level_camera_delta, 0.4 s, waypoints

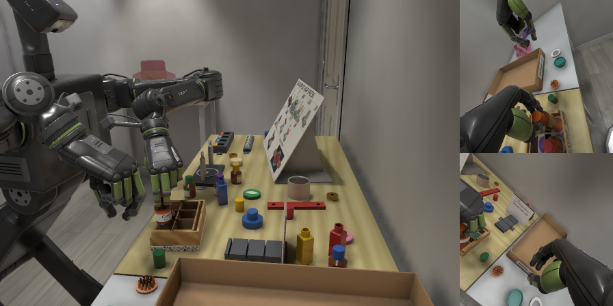R -195 282 533, 0 100 1, 100 0 -2, 12, tips 15 33 125, 23 60 125, 6 60 126, -10 40 66, -21 39 60. L -171 360 736, 2 100 0, -36 0 93, 16, tips 15 -31 124, 24 -62 125, 6 -63 125, -10 -43 56, -22 -42 51. Base. Camera 1306, -1 33 94, 100 3 0

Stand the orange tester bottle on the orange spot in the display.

R500500500500500499500t500499500i500501500m500500500r500500499l500500499 L500526500501500499486t502488497i499507498m500505498r500500500l500500500 B500500500
